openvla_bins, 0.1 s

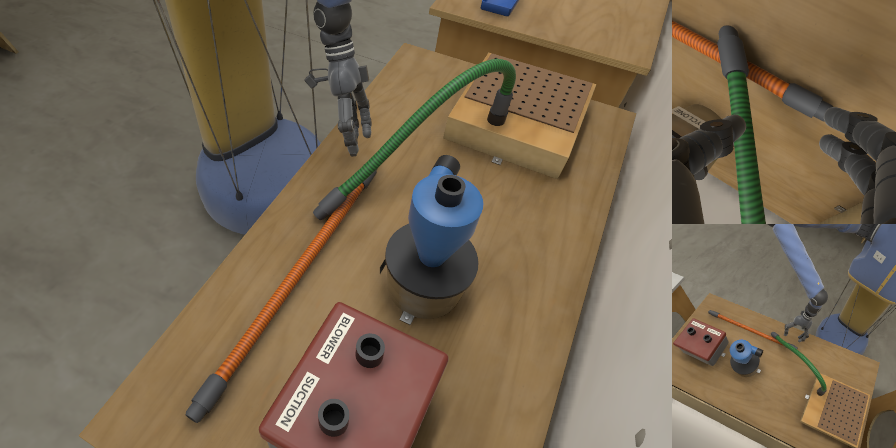R 46 -193 1135, 20 86 47, 20 -51 84, 77, tips 0 -50 176, 15 49 178, -15 49 178. Base. Camera 904, 1 -62 -79

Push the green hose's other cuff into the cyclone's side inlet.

114 138 122 124 118 119 127 128 128 128 128 128 128 128 128 128 128 128 128
